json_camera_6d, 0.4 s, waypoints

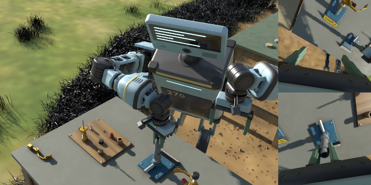R 81 215 1345, -2 82 58, -63 -46 63, 24. L 316 118 1132, -2 81 58, -90 -27 34, 110. Base. Camera 1914, 2 -81 -58
{"right": {"position": [0.081, 0.215, 1.345], "rotation": [-0.777, 0.351, -0.522, -0.629, -0.456, 0.630], "gripper": 0.024}, "left": {"position": [0.316, 0.118, 1.132], "rotation": [-0.435, 0.517, -0.737, -0.900, -0.265, 0.345], "gripper": 0.110}, "base": [0.000, 0.000, 0.000]}

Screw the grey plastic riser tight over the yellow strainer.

{"right": {"position": [0.080, 0.222, 1.350], "rotation": [-0.392, 0.524, -0.756, -0.920, -0.236, 0.314], "gripper": 0.000}, "left": {"position": [0.316, 0.118, 1.132], "rotation": [-0.435, 0.517, -0.737, -0.900, -0.265, 0.345], "gripper": 0.110}, "base": [0.000, 0.000, 0.000]}
